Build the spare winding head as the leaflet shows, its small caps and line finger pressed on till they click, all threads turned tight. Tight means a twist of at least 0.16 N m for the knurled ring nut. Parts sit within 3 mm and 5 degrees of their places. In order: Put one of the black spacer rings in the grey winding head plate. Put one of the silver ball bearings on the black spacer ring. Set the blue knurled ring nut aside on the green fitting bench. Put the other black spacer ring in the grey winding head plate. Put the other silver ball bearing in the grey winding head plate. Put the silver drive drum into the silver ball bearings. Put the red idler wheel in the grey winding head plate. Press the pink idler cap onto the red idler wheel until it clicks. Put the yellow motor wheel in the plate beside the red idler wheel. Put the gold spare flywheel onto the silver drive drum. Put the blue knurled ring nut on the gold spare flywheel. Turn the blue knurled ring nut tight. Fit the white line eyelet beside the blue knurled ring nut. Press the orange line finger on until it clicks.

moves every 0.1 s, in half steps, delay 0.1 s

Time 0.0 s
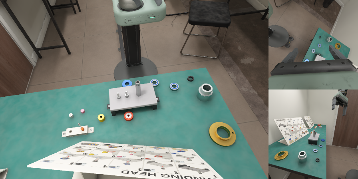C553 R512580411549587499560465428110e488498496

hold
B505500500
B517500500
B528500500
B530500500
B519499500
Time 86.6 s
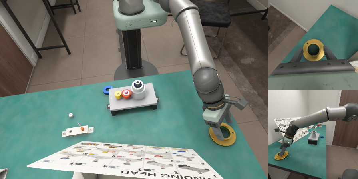C553 R578654316543583465437500422072e535584422

R503518497
R499508498
hold
hold
hold
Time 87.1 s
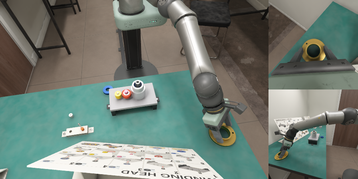C553 R579658315543583465437500422072e534587421

R500500500500500500460
R500500500500500500460
R500500500500500500460
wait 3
R500500500500500500460
R500500500500500500490
R500490500500500500490
R498472501500502500490
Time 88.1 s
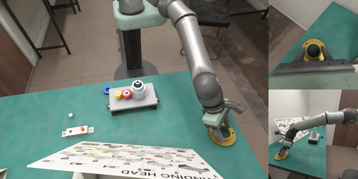C553 R579657315543583465437500422058e534587421

R489448505500514500500
R470434512500536500500
R454432521500554500500
R442440529500562500500
R436452530500564500500
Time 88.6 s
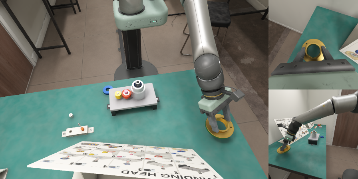C553 R568642320525583450411500455057e546565433

R436462530500566500500
R436466530501566502500
R438470530501564502500
R437472528498566501500
R439472527498566501500
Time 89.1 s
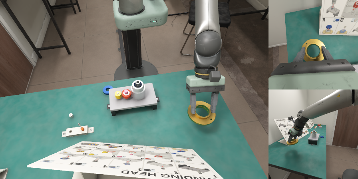C553 R552634327495583445400500510057e560562447

R442472529499566502500
R440472529499566502500
R442472529500566500500
R442472529500564500500
R442474529499564502500
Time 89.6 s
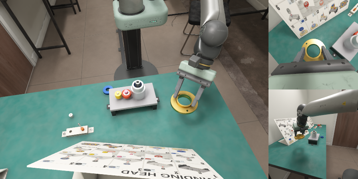C553 R534627336461583460429500570057e565572450

R442474531499566502500
R440474531500566500500
R438472532500566500500
R439472534501566502500
R439472534501566502500
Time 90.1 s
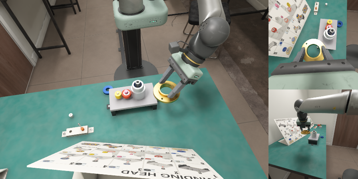C553 R518620345445583491483500599057e559576442

R435472535501566502500
R433474537500564500500
R432478538501564502500
R430488538501562502500
R441504533501552502500
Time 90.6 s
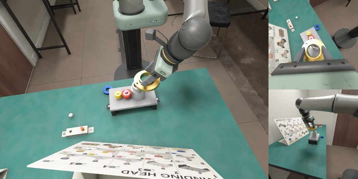C553 R502616354448583520537500593057e547576431

R466518520500536500500
R488522508500520500500
R497512503
hold
hold
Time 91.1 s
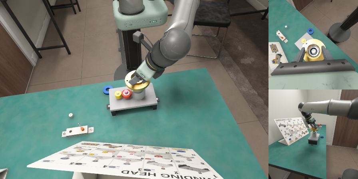C553 R497620357453583529553500585058e543578428

R500510500
R500522500
R500522500
R500514500
R500510500
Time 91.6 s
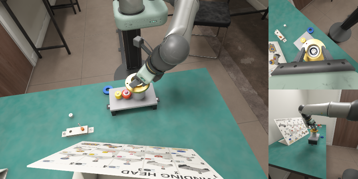C553 R497625357453583529553500585057e544580428

R502512499
R502516499
R500520500
R500518500
R500514500
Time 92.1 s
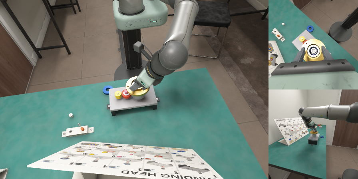C553 R497630357453583529553500585057e544583428

hold
hold
R500502500500502500515
hold
R500502500500500500500
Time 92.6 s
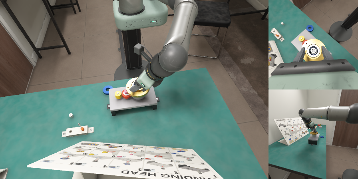C553 R497631357453583530553500585072e544583427

hold
R499498502
R493486506
R484474511499494498500
R464476520495474491500
